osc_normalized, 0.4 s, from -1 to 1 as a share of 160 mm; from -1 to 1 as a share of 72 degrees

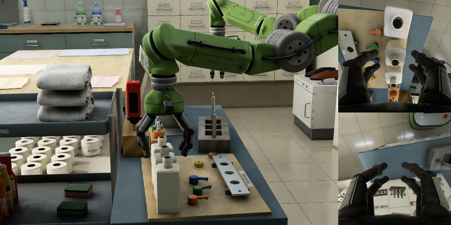R 432 -435 171, 0 0 -100, 0 100 0, 30, tips 18 -23 147, 18 23 147, -18 23 147, -18 -23 147. L 554 351 131, 0 0 -100, 98 22 0, 71, tips 18 44 147, 18 -43 147, -18 -43 147, -18 44 147. Base. Camera 433 1471 519, 9 -96 -26, -100 -9 -1

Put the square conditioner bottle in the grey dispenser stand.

[0.000, 0.000, 0.000, 0.000, 0.000, 0.000, 0.52, 0.000, 0.000, 0.000, 0.000, 0.000, 0.000, 0.000, 0.000, 0.000, 0.000, 0.000, 0.000, 0.000, 0.002, -0.173, 0.000, 0.000, -0.003, -0.13, 0.000, 0.000, 0.000, 0.000, 0.000, 0.000, 0.000, 0.000, 0.000, 0.000, 0.000, 0.000, 0.000, 0.000, 0.000]
